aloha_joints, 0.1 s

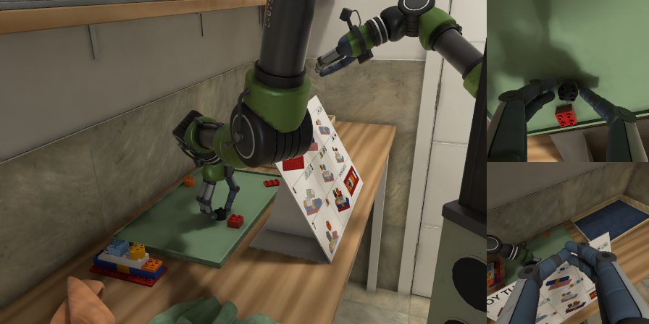R joints -2 -16 138 55 -80 67, 481 -87 370, 79 26 -56, 27 -96 -6, 0, tips 0 -4 145, 12 4 146, -12 5 146. L joints 3 9 73 37 -74 96, 529 186 33, -1 5 -100, 31 -95 -5, 36, tips 0 27 145, 12 -26 146, -12 -27 146. Torso joints 832. Base. Camera -352 517 544, 84 -39 -38, -43 -90 -4
[0.051, 0.153, 1.269, 0.653, -1.290, 1.683, 0.29, 0.000, 0.027, 0.145, 0.012, -0.026, 0.146, -0.012, -0.027, 0.146, -0.031, -0.283, 2.411, 0.955, -1.392, 1.178, 0.00, 0.000, -0.004, 0.145, 0.012, 0.004, 0.146, -0.012, 0.005, 0.146, 0.832, 0.000, 0.000, 0.000]

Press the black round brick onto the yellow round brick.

[0.050, 0.154, 1.261, 0.653, -1.284, 1.682, 0.22, 0.000, 0.022, 0.145, 0.012, -0.022, 0.146, -0.012, -0.023, 0.146, -0.031, -0.285, 2.413, 0.956, -1.392, 1.177, 0.00, 0.000, -0.003, 0.144, 0.012, 0.004, 0.146, -0.012, 0.004, 0.146, 0.832, 0.000, 0.000, 0.000]
